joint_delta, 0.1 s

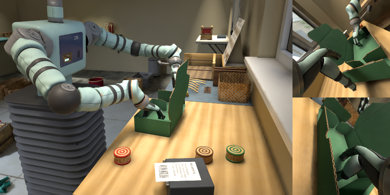R joints 59 43 -70 104 55 -61 58, 479 -48 815, 1 1 -100, 77 64 1, 50, tips 13 8 105, 18 71 106, 4 70 105. L joints 49 56 -39 89 119 -61 -30, 544 172 920, 11 -26 -96, -34 90 -28, 81, tips 12 11 103, 18 -89 104, 2 -90 105. Torso joints 246. Base. Camera 702 -930 1279, -26 90 -35, 96 26 -2

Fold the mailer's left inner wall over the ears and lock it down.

R489497499494482513496501t499501500i500500500m500501500 L464491541490600448403500t500500500i500500500m500500500 B500500500
